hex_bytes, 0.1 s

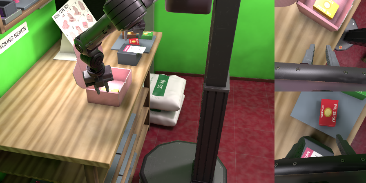R -40 767 1647, -12 92 38, 95 0 30, 76. L -158 733 1062, 8 94 33, 97 -14 18, 27. Base. Camera 1710, -1 57 82, 100 2 0

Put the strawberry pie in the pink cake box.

8B18738CB7B98128834E3804802800800800800C13800800800
